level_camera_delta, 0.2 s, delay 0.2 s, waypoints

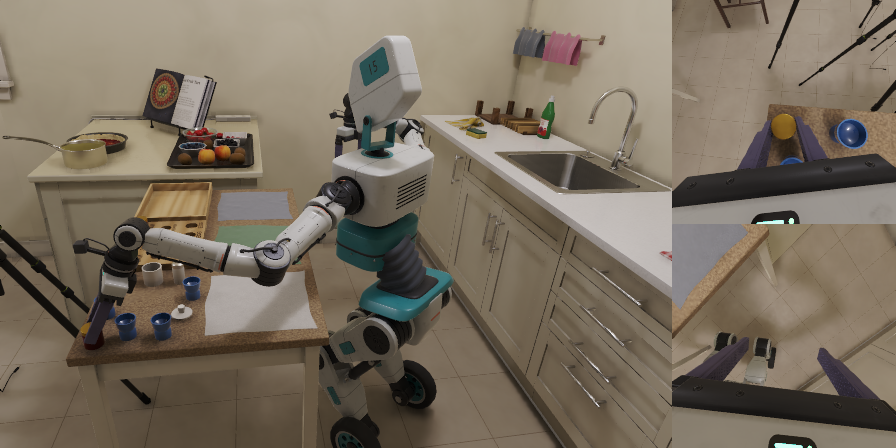R 80 604 1772, 0 100 0, 63 0 77, 128. L -525 705 843, -42 89 -17, -39 0 92, 42. Base. Camera 744, 2 44 90, 100 -4 0

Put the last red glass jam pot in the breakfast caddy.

R500500500 L500477500500500500496 B500500500
